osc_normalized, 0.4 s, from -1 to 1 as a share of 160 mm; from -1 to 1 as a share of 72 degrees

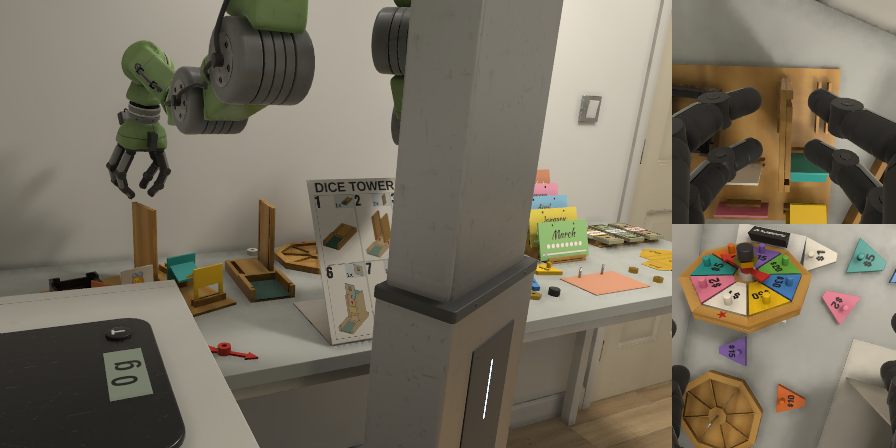R 175 -530 314, 9 -33 -94, -97 18 -16, 126, tips 18 -74 147, 18 74 147, -18 74 147, -18 -74 147. L 597 48 205, 24 -3 -97, -11 -99 0, 27, tips 19 22 147, 18 -22 147, -18 -22 146, -18 22 146. Base. Camera -417 687 460, 59 -77 -26, -78 -62 6

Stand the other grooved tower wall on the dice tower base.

[-0.002, -0.001, 0.000, 0.000, 0.000, 0.000, -1.00, 0.000, 0.000, 0.000, 0.000, 0.000, 0.000, 0.000, 0.000, 0.000, 0.000, 0.000, 0.000, -0.002, -0.006, -0.048, -0.001, 0.002, -0.001, 0.57, 0.000, 0.000, 0.000, 0.000, 0.000, 0.000, 0.000, 0.000, 0.000, 0.000, 0.000, 0.000, 0.000, 0.000, 0.000]
